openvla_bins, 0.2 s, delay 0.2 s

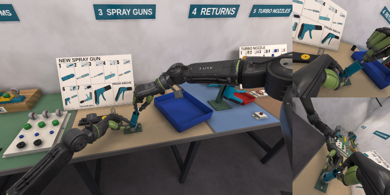R -34 48 563, -30 75 59, -95 -16 -28, 0, tips 15 38 124, 16 55 125, 7 45 63, -10 43 56, -22 41 51. L -88 124 599, 87 26 41, 20 58 -79, 4, tips 15 -33 124, 16 -60 126, 7 -43 75, -10 -40 66, -21 -39 60. Base. Head -11 35. Camera 1283, 0 -81 -58

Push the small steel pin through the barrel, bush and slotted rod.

128 128 128 128 128 128 1 128 128 128 128 128 128 128 128 128 128 128 128 128 128 128 127 131 130 128 128 128 9 128 128 128 128 128 128 128 128 128 128 128 128 128 128 128 128 128 128 128 128
